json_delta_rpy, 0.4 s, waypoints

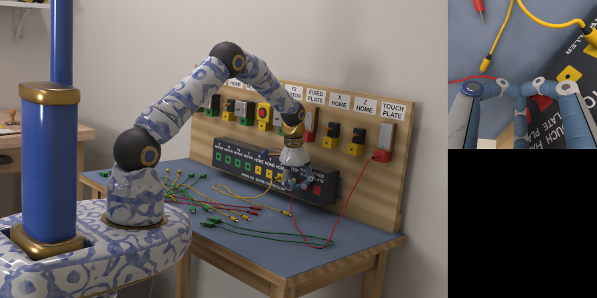R 660 6 72, 21 2 -98, 97 9 21, 1, tips 0 -10 131, 7 0 132, -7 1 132. Base. Camera -678 -1105 582, 66 72 -23, 75 -66 7

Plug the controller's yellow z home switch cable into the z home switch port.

{"arm": {"position": {"x": -1.4, "y": -0.8, "z": 0.5}, "rotation": {"roll": 0.0, "pitch": 0.1, "yaw": 0.0}, "grip": 0.12, "thumb": {"thumb_x": 0.0, "thumb_y": -7.4, "thumb_z": 1.6}, "index": {"index_x": 7.3, "index_y": 8.7, "index_z": 0.4}, "middle": {"middle_x": -6.5, "middle_y": 7.9, "middle_z": 0.2}}, "base": {"forward": 0.2, "left": -0.3, "turn_left": 0.0}}
